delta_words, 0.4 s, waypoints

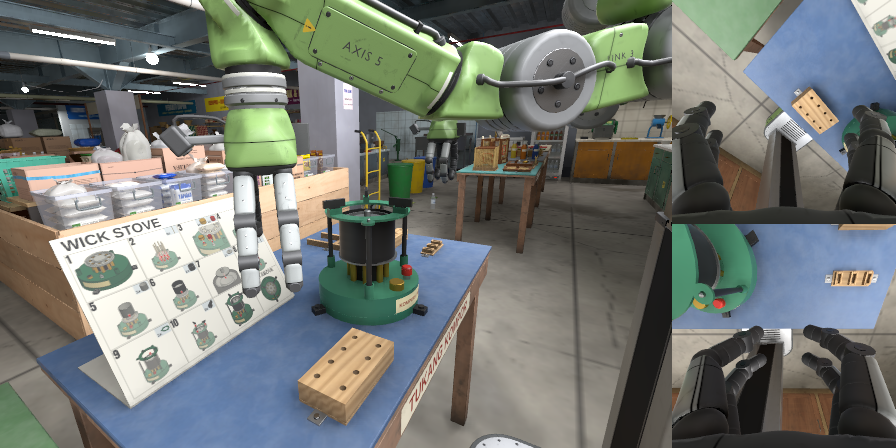R 276 133 884, -1 100 -1, 54 1 84, 43, tips 19 -30 146, 18 30 146, -18 29 146, -18 -30 146. L -76 129 344, 0 100 0, -20 0 98, 126, tips 18 83 141, 18 -82 142, -18 -82 142, -18 83 142. Base. Camera 1186, -1 28 96, 100 4 0

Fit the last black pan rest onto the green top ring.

R right 17 down 3 away 20 tipaway 0 open 1t500501500i500501500m500500500r500501500 L right 0t500500500i500499500m500500500r500500500 B500500500
